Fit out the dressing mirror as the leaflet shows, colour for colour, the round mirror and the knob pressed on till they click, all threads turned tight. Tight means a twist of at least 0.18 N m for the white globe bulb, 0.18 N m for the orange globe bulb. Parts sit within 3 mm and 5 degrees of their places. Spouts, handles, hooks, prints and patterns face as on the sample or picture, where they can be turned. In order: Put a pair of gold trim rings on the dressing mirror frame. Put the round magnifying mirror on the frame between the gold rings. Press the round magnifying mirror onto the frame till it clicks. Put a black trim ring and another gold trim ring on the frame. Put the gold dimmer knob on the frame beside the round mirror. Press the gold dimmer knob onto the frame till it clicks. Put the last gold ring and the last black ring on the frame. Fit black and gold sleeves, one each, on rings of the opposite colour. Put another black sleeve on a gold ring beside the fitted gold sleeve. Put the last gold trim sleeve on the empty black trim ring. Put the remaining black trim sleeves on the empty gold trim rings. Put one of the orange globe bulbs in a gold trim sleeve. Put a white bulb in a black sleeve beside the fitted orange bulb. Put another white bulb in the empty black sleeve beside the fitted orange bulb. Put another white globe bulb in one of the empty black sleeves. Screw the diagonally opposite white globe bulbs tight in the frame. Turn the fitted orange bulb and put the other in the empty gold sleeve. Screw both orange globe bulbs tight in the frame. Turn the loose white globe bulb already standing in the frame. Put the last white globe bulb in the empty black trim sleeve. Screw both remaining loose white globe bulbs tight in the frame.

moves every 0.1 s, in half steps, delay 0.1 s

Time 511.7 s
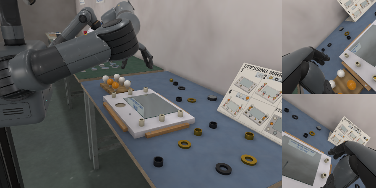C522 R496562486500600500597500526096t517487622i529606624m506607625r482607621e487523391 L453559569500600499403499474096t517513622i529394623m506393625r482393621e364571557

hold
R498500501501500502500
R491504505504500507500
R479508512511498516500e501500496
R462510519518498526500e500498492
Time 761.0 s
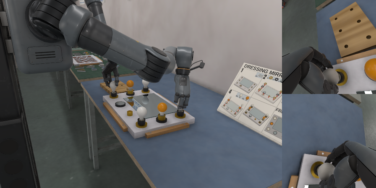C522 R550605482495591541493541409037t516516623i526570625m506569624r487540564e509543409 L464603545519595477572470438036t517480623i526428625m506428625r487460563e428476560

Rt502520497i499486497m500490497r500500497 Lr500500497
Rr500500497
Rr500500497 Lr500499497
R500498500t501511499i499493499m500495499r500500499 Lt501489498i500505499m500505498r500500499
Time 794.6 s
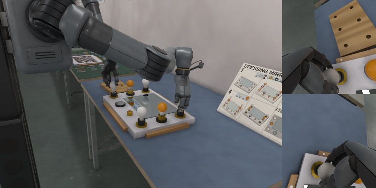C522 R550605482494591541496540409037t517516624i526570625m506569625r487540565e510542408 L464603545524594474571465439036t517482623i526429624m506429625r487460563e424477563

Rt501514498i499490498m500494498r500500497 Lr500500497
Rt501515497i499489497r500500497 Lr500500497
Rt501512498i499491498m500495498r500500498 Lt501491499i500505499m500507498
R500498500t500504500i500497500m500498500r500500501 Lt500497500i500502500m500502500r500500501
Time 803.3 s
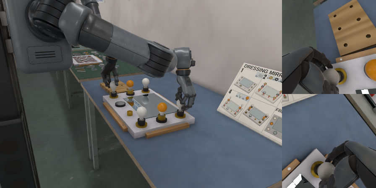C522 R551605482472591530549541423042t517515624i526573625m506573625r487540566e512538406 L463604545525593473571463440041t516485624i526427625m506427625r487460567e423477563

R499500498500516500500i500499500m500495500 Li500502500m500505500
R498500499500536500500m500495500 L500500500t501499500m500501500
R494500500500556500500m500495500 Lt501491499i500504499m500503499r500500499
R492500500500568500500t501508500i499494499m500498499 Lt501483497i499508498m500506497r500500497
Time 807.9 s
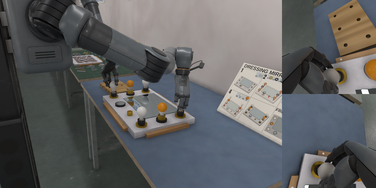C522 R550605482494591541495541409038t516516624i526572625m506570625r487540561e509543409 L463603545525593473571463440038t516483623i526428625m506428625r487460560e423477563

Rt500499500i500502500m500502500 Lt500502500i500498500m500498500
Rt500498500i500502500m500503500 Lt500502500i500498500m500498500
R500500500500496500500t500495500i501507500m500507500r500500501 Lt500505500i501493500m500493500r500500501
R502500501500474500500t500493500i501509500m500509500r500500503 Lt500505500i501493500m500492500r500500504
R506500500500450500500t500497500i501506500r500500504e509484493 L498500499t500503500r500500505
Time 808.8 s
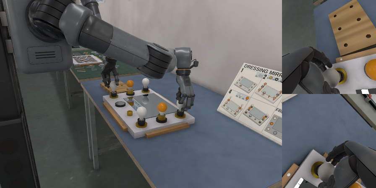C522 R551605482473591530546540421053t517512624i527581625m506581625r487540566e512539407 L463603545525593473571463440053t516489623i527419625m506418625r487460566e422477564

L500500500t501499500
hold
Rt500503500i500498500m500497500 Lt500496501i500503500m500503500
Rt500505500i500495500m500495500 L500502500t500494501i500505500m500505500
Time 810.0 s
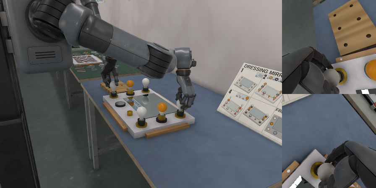C522 R551605482476591533538540417040t516514624i526571625m506569625r487540566e511540407 L463604545526593472571462440038t516484624i526429625m506429625r487460566e422477564

R494500500500566500500t501509499i499492498m500496498r500500499 Lt502479496i499510498m500510497
R494498500500560500500t501516498i499489498m500493497r500500497 Li499510498m500510497r500500497
R494498502500546500500t502521496i499487497m500491496 Lt502480496i499512498m500511497r500500497
R496498501500526500500m500491497r500500497 Lr500500497
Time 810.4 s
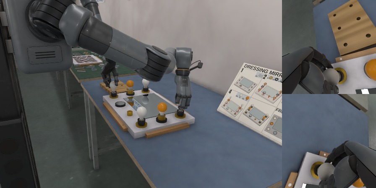C522 R550605482492591540499541409036t516516624i526570625m506568624r487540564e510542408 L463604545526593472571463440036t516482623i526429625m506430625r487460562e422477564

Ri499486497r500500497 Lr500500497
Rr500500497
Rr500500497 L500500500i499511497r500499497
Rt501515498i499490498m500493498 Lt501484497i499508498m500508497r500499498
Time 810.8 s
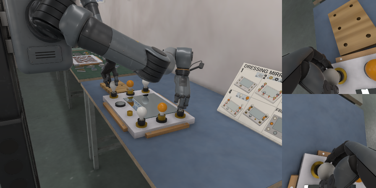C522 R550605482494591541496540409036t516517624i526570625m506568624r487540560e510543409 L463604545526593472571463440036t516482624i526430625m506430625r487459559e422477564

R500498500t500505499i500497499m500498499r500500501 L500498500t500495499i500503499m500503499r500500501
Rt500499500i500501500m500501500 Lt500501500i500499500m500499500
Rt500499500i500501500m500501500 Lt500501500i500499500m500499500
Rt500498500i500501500m500501500 L500498500502498499500t500501500i500498500m500498500
Rt500498500i500502500m500502500 Lt500502500i500498500m500498500
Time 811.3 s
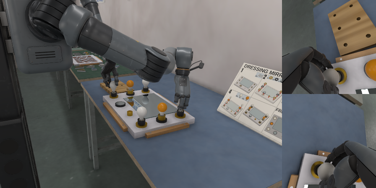C522 R550605482493591541496541409040t516515624i526572625m506570625r487541561e510542409 L463604545526593473571463440040t516484624i526427625m506428625r487459560e422477564

R500500500500496500500t500495500i501506500m500507500r500500501 L500498500500500500500t500505500i501494500m500493500r500500501
R502500501500476500500t500494500i501511499m500512499r500500503 Lt501506500i501491500m500490500r500501504
R504500501500450500500t500497500i501508499m500509500r500500504 L498500499t501503500i501493500m500493500r500501505
R506500500500424500500t500501500i500503500r500500504e511478488 Lt501500500r500500505
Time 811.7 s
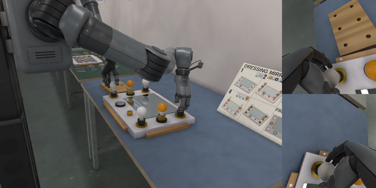C522 R550605482486591539514541410056t516509624i527582625m506581624r487540564e510542408 L463603545526593473571463440054t517489624i527419625m506419625r487460563e422477564

R509500502500404500500 Lt500499500e493504504
R509500504500396500500i500499500 L499500498
R505498505501402502500 L497498497498500501500r500500501
R502498501500440500500
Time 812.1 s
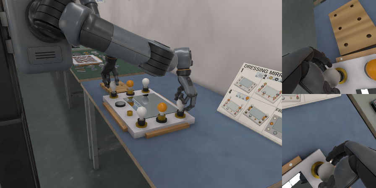C522 R551605482463591519571541442054t516511624i527581625m506582625r487540566e513537405 L463603545526593472571463440054t517489624i527418625m506418625r487460566e421477564

R501500502500478500500 L500500500
R500500500
hold
Rt500503500i500497500m500497500 Lt500497500i500503500m500504500
R498502499t500505500i500495500m500495500 Lt500495500i500505500m500506500
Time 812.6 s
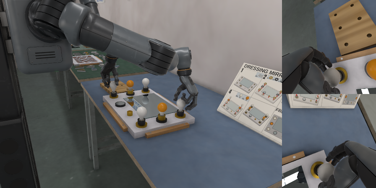C522 R552605483462591515576541449054t516512624i527581625m506582625r487540566e513536405 L463603545526593472571462441054t517489624i527418625m506419625r487460567e421477564

Ri500495500m500495500 L502500501t500495500
Rt500504500i500495500m500495500 Lt500496500i499506500m500506500
Rt500499500i500495500m500495500 Lt500496500i499506500m500506500
Ri500495500m500495500 Lt500496500i499506500m500506500
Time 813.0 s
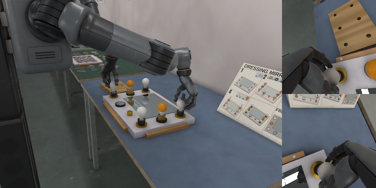C522 R551605482462591516576541449043t516516624i526575625m506575625r487540566e513537405 L463603545526593472571462441041t517483624i526425625m506426625r487460567e421477564

R500500500500504500500i500495500m500495500 Lt500501500i499506500m500503500
R499500498500520500500i499495500m500495500 Lt500496499i500503499m500503498
R498500499500540500500i500500499m500495500 Lt501487498i500506498m500506497r500500498
R495500497500564500500i500501500m500494500e493508506 L502498499t501480496i499509498m500509497r500500497
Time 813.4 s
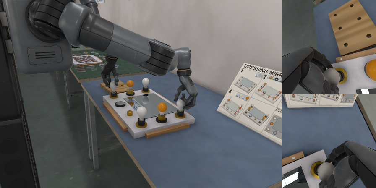C522 R551605482464591520570541441040t516514624i526570625m506569625r487540566e512538406 L463603545526593472571462441038t517483623i526428625m506429625r487460567e421477564

R493500496500580500500t501506500i500496500m500498499 Lt501480496i499510498m500509497r500500497
R491500496500588500500t501514499i499492499m500495498r500500498 Lt502480496i499511498m500510497r500500497
R491500498500586500500t502521497i499489498m500491496r500500497 Lm500511497r500500497
R492500500500572500500t502521496i499489497m500490496r500500497e495512510 Lr500500497
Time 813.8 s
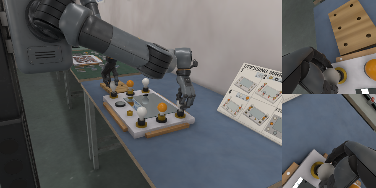C522 R551605482481591537524541412037t516516624i526570625m506568625r487540565e510542408 L463603545526593472571462441036t516481623i526428625m506429625r487460562e421477564

R494500502499554498500t502522496i499487497m500488496r500500497 Lr500500497
R496500501500530500500r500500497
Rr500500497 Lr500499497
Rr500500497
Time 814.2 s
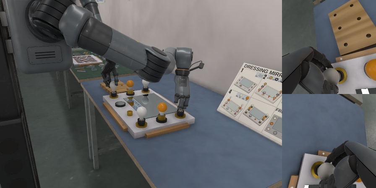C522 R550605482495591541494541409036t516517624i526570625m506567625r487541561e510543408 L463603545526593472571462441036t516481623i526428625m506429625r487460559e421477564

hold
Rt501516497i499490498m500492497 Lt502485497i499508498m500508497r500499499
R501498502t500506499i500497499m500497499r500500501 L500498500t501495499i500503499m500503499r500500501
Rt500499500i500501500m500501500 Lt500501500i500499500m500499500
Rt500499500i500501500m500501500 Lt500501500i500499500m500499500
Rt500498500i500501500m500501500 Lt500502500i500499500m500499500
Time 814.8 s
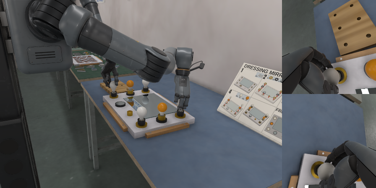C522 R550605482494591541494541409040t516515624i526572625m506570625r487541560e510542408 L463603545526593472571462441040t516483623i526426625m506427625r487459558e421477564

R500500500t500498500i500502500m500502500 Lt500502500i500498500m500498500
R500500500500496500500t500495500i501506500m500506500r500500501 Lt500505500i501494500m500493500r500501501
R502500499500476500500t500494500i501511499m500514499r500500504 Lt500505500i501492500m500490499r500501504
R506500498500450500500t500497500i501508499m500510499r500500505 Li501495499m500494499r500501506
R508500500500424500500t500501500i500503500r500500505 L498500499t500501500i500498500r500500506
